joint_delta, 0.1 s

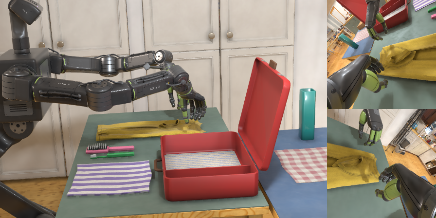R joints 83 21 -73 49 97 -64 -33, 662 -104 81, -1 4 -100, 57 82 3, 31, tips 15 24 125, 21 69 126, 4 70 126, -13 71 122, -28 72 109. L joints 76 27 -64 65 87 -68 -26, 623 104 78, 0 -3 -100, -54 84 -2, 30, tips 15 -25 124, 21 -69 125, 4 -70 125, -12 -71 121, -27 -72 109. Torso joints 279. Base. Camera 514 -2010 672, 2 96 -28, 100 -4 -5

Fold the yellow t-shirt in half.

R496481503476499508491501t500500500i500500500m500500500r500500500l500500500 L504471504447500507481503t500502500i500499500m500499501r500500500 B500500500
